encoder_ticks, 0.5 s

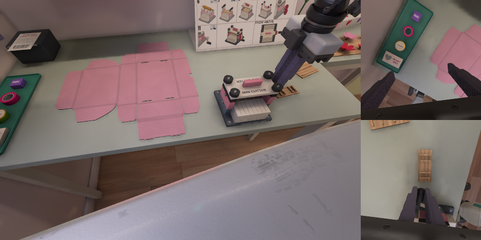R joints 115 84 -108 111 -85 96 128, 375 -430 51, 0 0 -100, -98 19 0, 18. L joints 127 33 -117 60 -61 101 -128, 550 300 218, 0 0 -100, 50 -87 0, 128. Torso joints 235. Base. Head -20 57. Camera 136 -23 390, 51 -18 -84, -33 -94 0
3360,3001,824,3307,1084,3142,3500,18,3488,2424,715,2731,1350,3192,594,128,235,0,0,2048,1826,2696

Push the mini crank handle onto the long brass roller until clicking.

3345,3043,821,3366,1064,3128,3519,16,3489,2426,715,2733,1350,3192,595,128,235,0,0,2048,1827,2696
